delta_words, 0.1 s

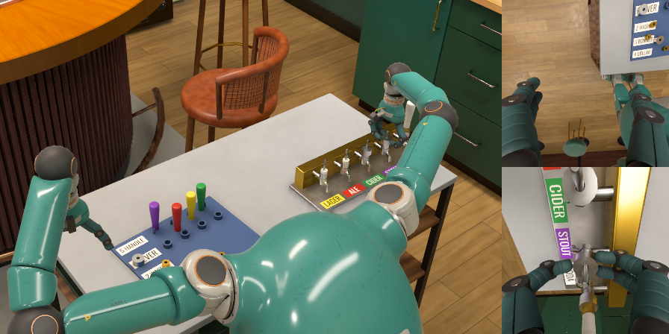R 456 1246 1716, 1 100 -1, -60 1 80, 29, tips 0 -26 130, 12 21 130, -12 21 130. L -322 1028 992, 1 100 0, 87 -1 50, 126, tips 0 75 145, 12 -74 147, -12 -74 147. Base. Camera 1335, 2 62 78, 100 -4 0

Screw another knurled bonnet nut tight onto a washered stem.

R up 1 ccw 19 open 5t500498500i500504500m500503500 L right 0 B500500500
